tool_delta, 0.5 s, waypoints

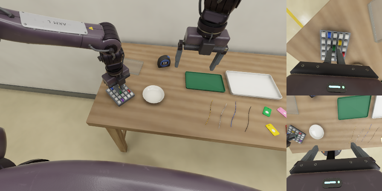R 178 330 350, 0 100 0, 99 0 -13, 110. L -116 533 396, 0 100 0, 76 0 66, 14. Camera 575, 0 83 56, 100 0 0

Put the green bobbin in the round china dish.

R500500500 L500499505
